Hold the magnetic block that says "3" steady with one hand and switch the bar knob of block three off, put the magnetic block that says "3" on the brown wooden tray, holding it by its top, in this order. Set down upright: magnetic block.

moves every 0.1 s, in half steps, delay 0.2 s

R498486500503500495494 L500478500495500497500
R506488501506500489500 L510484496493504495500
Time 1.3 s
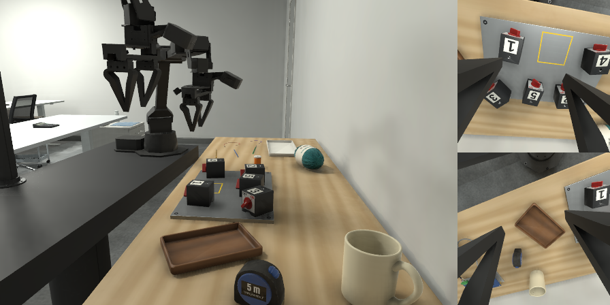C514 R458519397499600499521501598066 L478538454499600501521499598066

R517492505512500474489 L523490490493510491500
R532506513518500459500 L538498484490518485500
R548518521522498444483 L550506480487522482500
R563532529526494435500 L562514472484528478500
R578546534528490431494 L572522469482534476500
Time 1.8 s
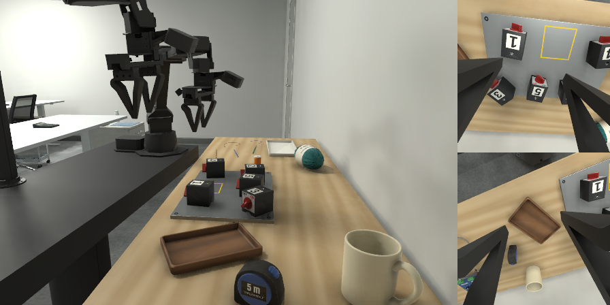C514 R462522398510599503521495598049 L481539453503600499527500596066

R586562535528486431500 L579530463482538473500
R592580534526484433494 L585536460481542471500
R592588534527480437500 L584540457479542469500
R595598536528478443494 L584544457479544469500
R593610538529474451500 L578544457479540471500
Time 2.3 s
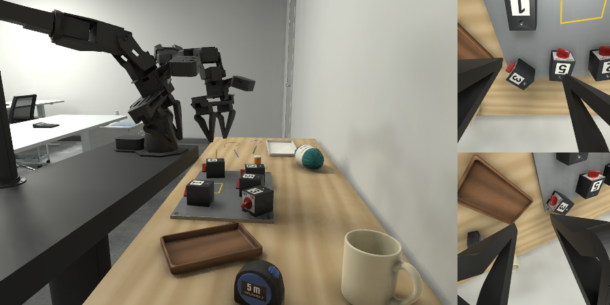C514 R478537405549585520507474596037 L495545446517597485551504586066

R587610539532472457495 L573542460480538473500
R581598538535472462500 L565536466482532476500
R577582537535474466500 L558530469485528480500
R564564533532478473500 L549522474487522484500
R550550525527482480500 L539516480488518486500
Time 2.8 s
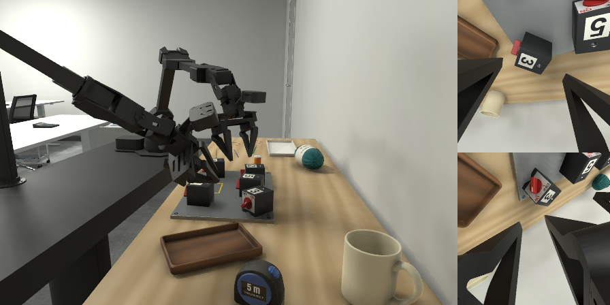C514 R495558413566560545480457588026 L509554438528590467573502568066

R537528518520488485500 L528508486
L519500491493506493500
R517494507509496493500
hold
hold
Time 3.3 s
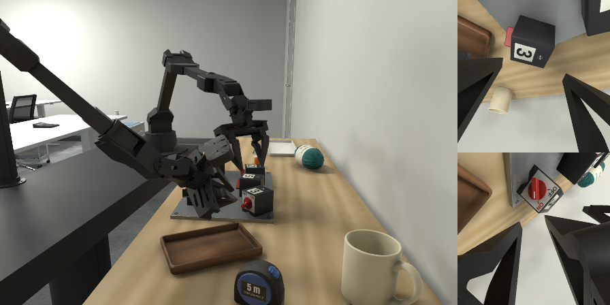C514 R502568416567547558468448579026 L514559435530587460579500561066

R509484507 L502490500
R509494519503496495500 L498502498
R509504533501494496500 L493516497497500496500
R511514545501490496500 L491524493
R514518548501490496500 L490528489
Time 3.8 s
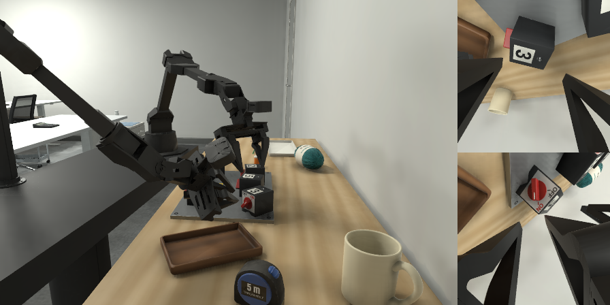C514 R503569417566546559466447578026 L514560435530586460580500561066

R515516544499492496500 L494520485495500497500
R516512536499494496500 L499508482493500495500
R514502526 L503498483
hold
hold
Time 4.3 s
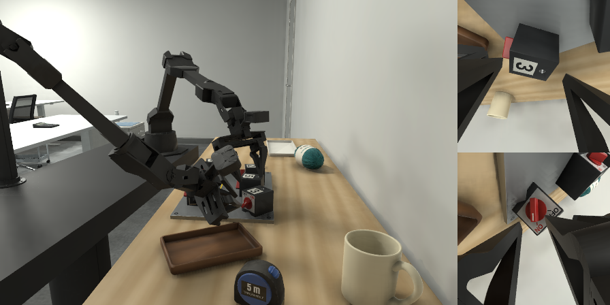C514 R504575424563546562462449577026 L513566434532585459579500561066

hold
R510492515 L505492491
R515496520 L506500489
R520500525 L510508486
R522500525 L512510486495498497500
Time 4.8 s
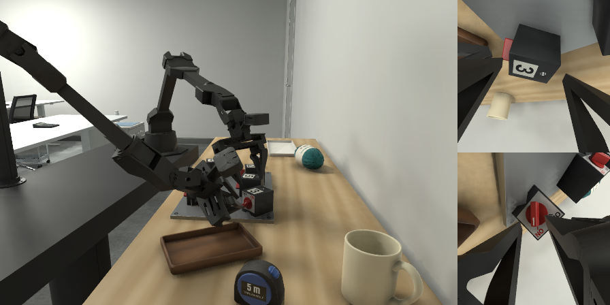C514 R505576425563547562462449577026 L514567433532585459579500561066

R522498523 L514506486495498497500
R519496521 L514500486
L512492486
hold
L509482491
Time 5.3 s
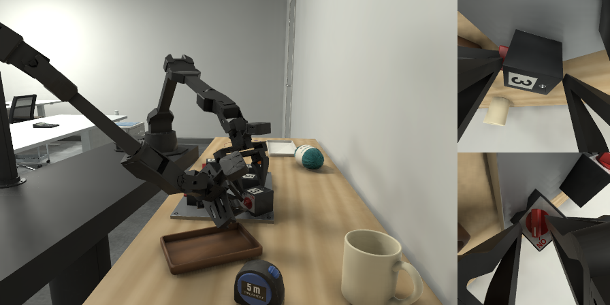C514 R508579427563547562462449577026 L515572432532586459579499561066

hold
R505484509502500498496 L509480493495500497460
R506482511 L507480495495500497460
R508482513503502495500 L508484497498500498460
L506488499498500498490
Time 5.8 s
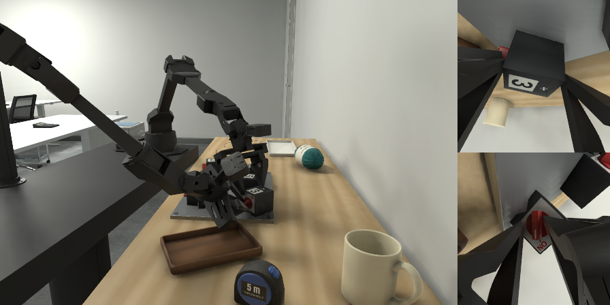C514 R508579428563547562462449577022 L515573432532586459579499561059

R508482511501500494478 L504492501498500498490
R508480511492492485500 L502496502500500498490
R507482507480484475500 L502498502
R507482509466472461500 L502500502
R509482509456466450500
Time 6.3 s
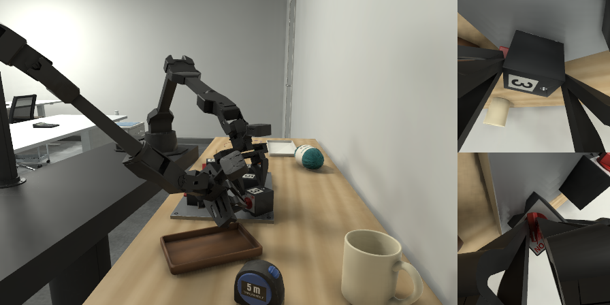C514 R508579429564547561460452578009 L515573432532585459579499561060

R509482509449462445500
R509480509449462443500
R507480507451462445500
R505478507451462445500 L500500502500500500500
R505476505451462445500
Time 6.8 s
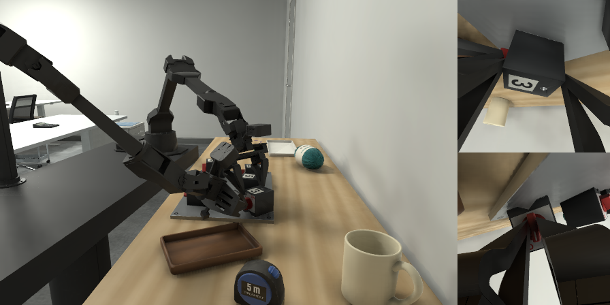C514 R509579429564547561432497573008 L515573432533585459579499561060

R505472505451460443500
R505460505450462441500
R505450507454462440500
R505444505461466445500
R505440505469472454510
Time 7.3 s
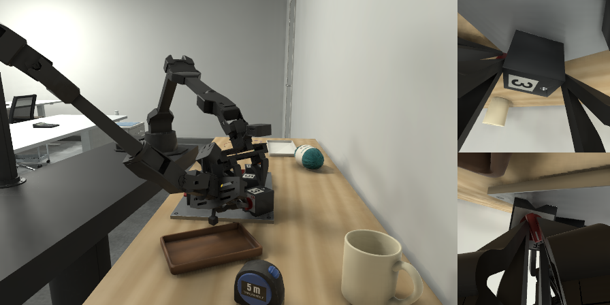C514 R509579429564547561423546544010 L515573432533585459579499561060

R503440504480482465500
R502440502492490477500
hold
hold
hold
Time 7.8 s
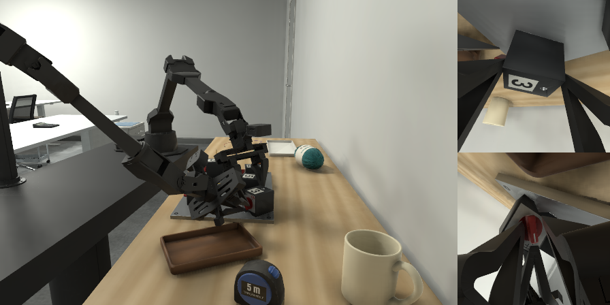C514 R508580428564547561430568521020 L515573432533585459579499561060

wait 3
R499428496 L504474501496500499510
R489418483507502493500 L504450501493500495500
R480398475508508499500 L503426504
R478378473511518506500 L499400504491500493500
R498366486515534518500 L494370511
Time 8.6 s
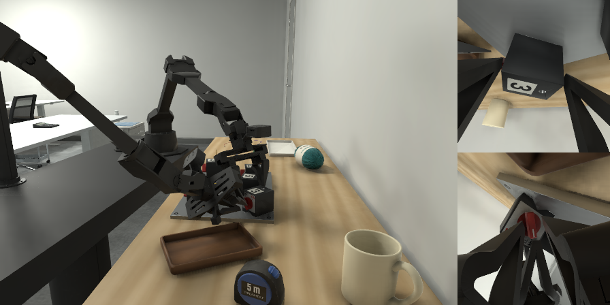C514 R506578426563547561429568521020 L515574432532586460579499561066

R521368505521548529520 L485354523
R536402521523554543500 L469360545489500494500
R543432530526556551517 L456374568
R543448532529554554500 L449396579
R543464530529552558511 L449418579
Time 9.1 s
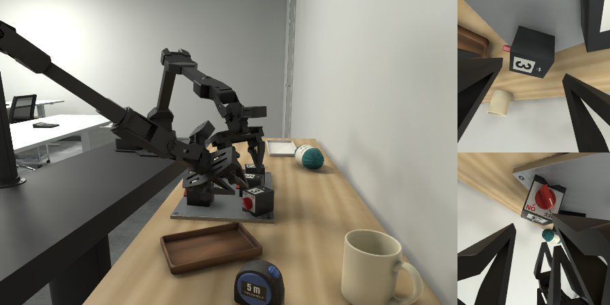C514 R507566424567558547425550545053 L511561438532586460579499562066

R537480529529544556500 L458434567
R531482528528536550500 L468444554
R527482520525528541500 L479450534
R523482515519522529500
R518482509513514518500
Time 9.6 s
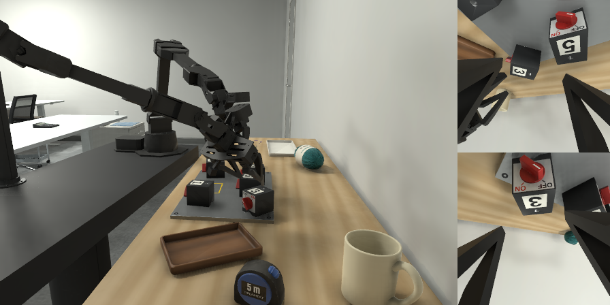C514 R513562429555574539433512573066 L503555451532585459579499561066

hold
hold
hold
R514494510501502496500
R519508515501500492500
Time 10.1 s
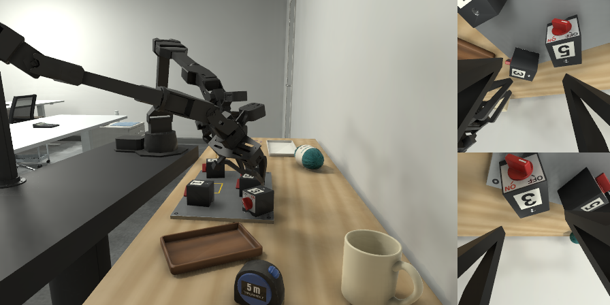C514 R515563430549578539437500578066 L502555453532585459579499561066

R521526521499500492500
R522532525
R520534525501500494500
R519530521
R519520517
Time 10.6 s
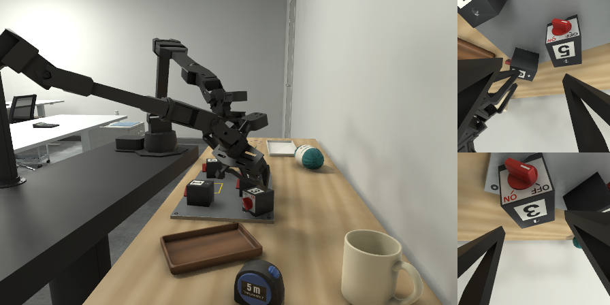C514 R517569432550578538438502578066 L502555453532585459579499561066

R517510516503500493460
R514498514503500493460
R512490510503500493460
R509490509503500495490
R507490507501500496490
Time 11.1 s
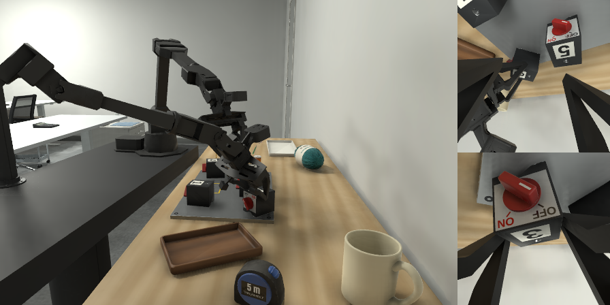C514 R519575433551578538438503578050 L502555453532585459579499561066

R507490507502500498490
hold
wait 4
R516442510507500493500
R526394512510498488500
R535348517512492484500
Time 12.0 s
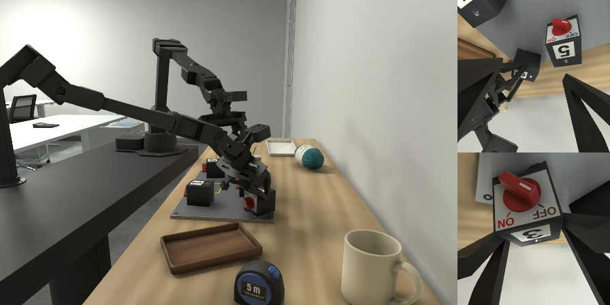C514 R520575434551577537438503578050 L502555453532585459579499561066

R540312520513482482500
R534304513513470480500
R523320505513462480500
R513350494511458482500
R506370489513456482500
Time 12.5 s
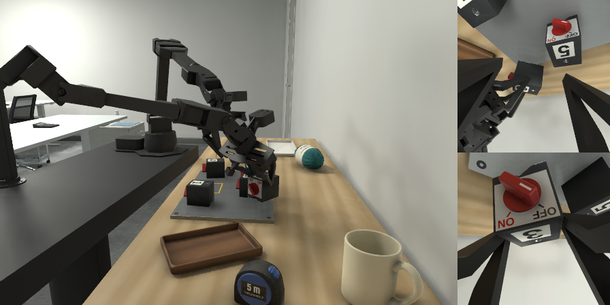C514 R522565435548577542431503573050 L502555453532585459579499561066

R502380486513456482500
R498386484512456484500
R493390479512456484500
R488392476512456486500
R487400472510456486500
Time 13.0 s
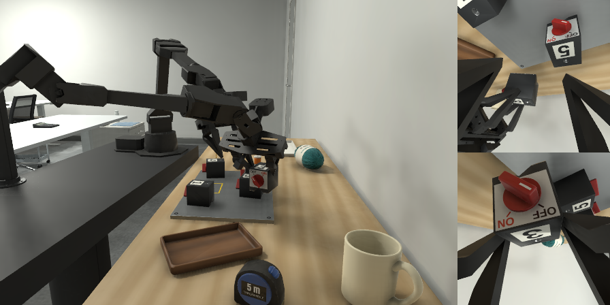C514 R521561432533577554412504547050 L502555453532585459579499561066

R487402468510456486500
R486404464510456484500
R484410460510454486500
R481416456508454487500
R478424453508454489500
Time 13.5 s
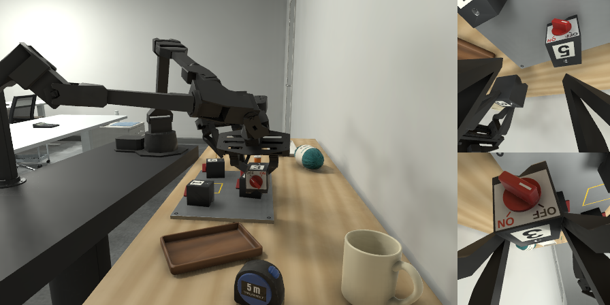C514 R516559425514578561402505517050 L502555453532585459579499561066

R471450446507456493500
R464476439506456497500
R463490433504456499500
R463496429502456500500
R465498433504458497500
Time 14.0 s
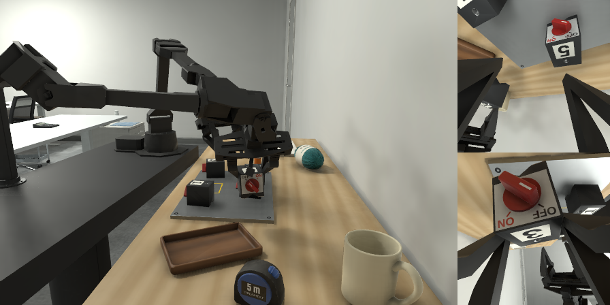C514 R510559415495578562401505485050 L502555453533585459579499561066

R468502438504464497500
R474502449506470497500
R482496462505478495500
R488486478505486495500
hold
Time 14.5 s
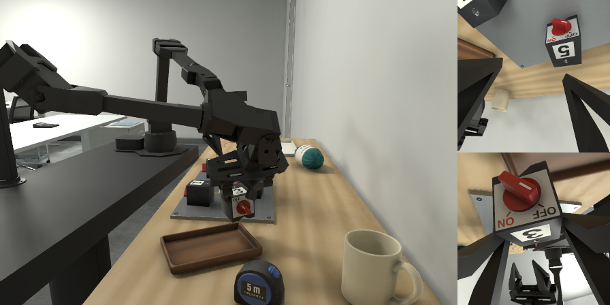C514 R503566401477579556409503458050 L502555453533585459579499561066

hold
hold
R503468504503500495500
R500478500501500496500
R494496499500502498500
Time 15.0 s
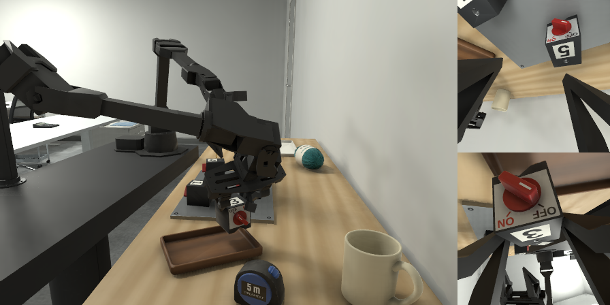C514 R501569397473579555412503453050 L502555453533585459579499561066

R491512497500502502500
R494514499500502502500
R496510501
R496506501500500500500
R498504500
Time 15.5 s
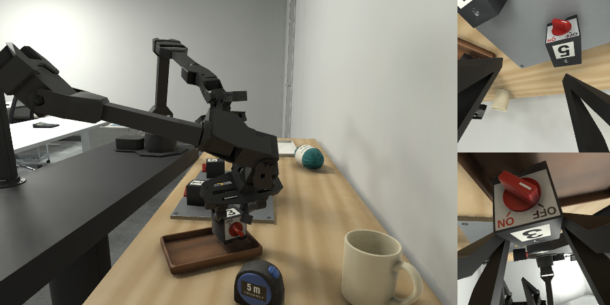C514 R499575396470580552412498453050 L501555453533585459579499561066

R500496502502500498500
hold
hold
R509470503503500493516
R514452502502500490500
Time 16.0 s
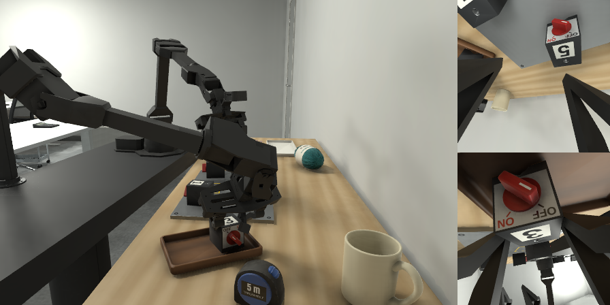C514 R498579395469580551412496453050 L501555453533585459579499561066

R516438500504500489500
R519424495504500487500
R523408490
R522394486504502487500
R511380482
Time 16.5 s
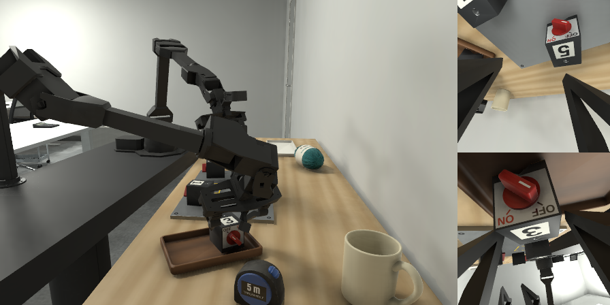C514 R498578395469580551412496453066 L501555453533585459579499561066

R497374480502502490500
R487370480
R479376481
R477386483503500491500
R479398485
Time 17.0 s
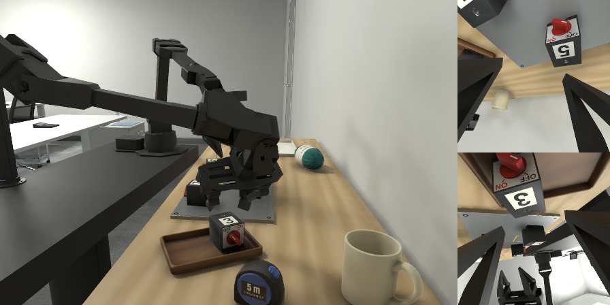C514 R497565391469580551412496453066 L501555453533585459579499561066

R486416490
hold
R497444496
hold
hold
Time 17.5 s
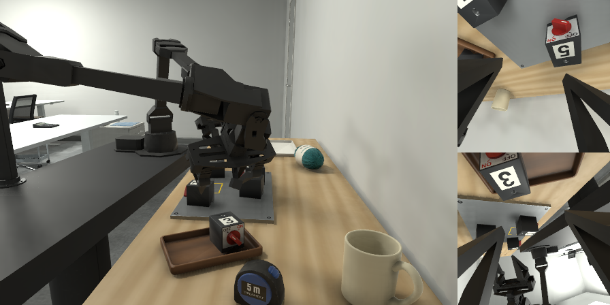C514 R494557390469580551412496453066 L501555453533585459579499561066

hold
hold
hold
hold
hold
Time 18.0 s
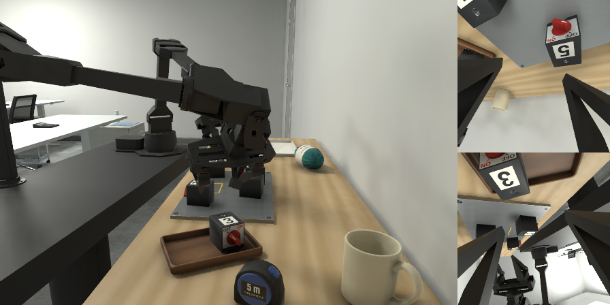C514 R494557390469580551412496453066 L501555453533585459579499561066

hold
hold
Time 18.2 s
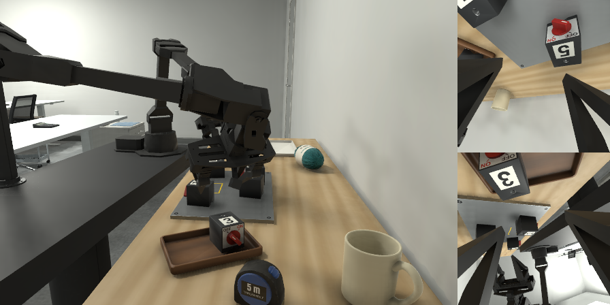C514 R494557390469580551412496453066 L501555453533585459579499561066

hold
hold
hold
hold
hold
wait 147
done
